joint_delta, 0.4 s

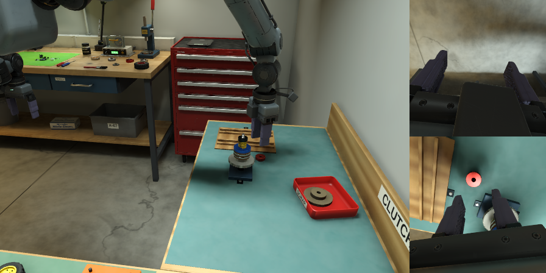R joints 26 100 -68 90 -48 9 -42, 241 -673 87, 0 1 -100, -79 -61 0, 44. L joints -28 -3 8 128 3 -100 -11, 268 286 33, 0 0 -100, 0 -100 0, 94. Torso joints 619. Base. Camera -609 -759 522, 85 27 -46, 30 -95 0

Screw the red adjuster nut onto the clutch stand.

R485434505428510485452500 B500500500
